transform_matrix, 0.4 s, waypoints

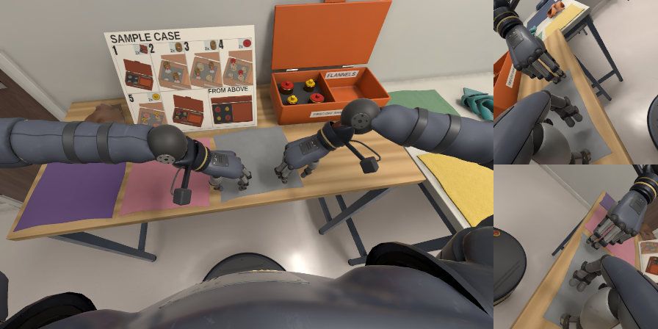R 359 -180 892, 0 0 -100, -5 100 0, 40, tips 15 19 125, 24 74 126, 6 74 125, -10 40 66, -21 39 59. L 352 3 892, 0 0 -100, -5 100 0, 40, tips 14 -19 124, 24 -75 125, 6 -75 125, -10 -40 66, -21 -39 59. Base. Head -8 58. Camera 118 -9 1375, 52 -7 -85, -14 -99 0
right matrix: -0.999 -0.049 0.000 0.359 -0.049 0.999 -0.004 -0.180 0.000 -0.004 -1.000 0.892; gripper: 0.040; thumb: 0.015 0.019 0.125; index: 0.024 0.074 0.126; middle: 0.006 0.074 0.125; ring: -0.010 0.040 0.066; little: -0.021 0.039 0.059
left matrix: -0.999 -0.050 -0.001 0.352 -0.050 0.999 0.000 0.003 0.001 0.000 -1.000 0.892; gripper: 0.040; thumb: 0.014 -0.019 0.124; index: 0.024 -0.075 0.125; middle: 0.006 -0.075 0.125; ring: -0.010 -0.040 0.066; little: -0.021 -0.039 0.059
base: 0.000 0.000 0.000
head: -0.139 1.013

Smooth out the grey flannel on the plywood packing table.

right matrix: -0.999 -0.048 0.001 0.360 -0.048 0.999 -0.003 -0.180 0.000 -0.003 -1.000 0.865; index: 0.024 0.074 0.125
left matrix: -0.999 -0.050 0.000 0.352 -0.050 0.999 0.000 0.002 0.000 0.000 -1.000 0.864; thumb: 0.015 -0.019 0.124
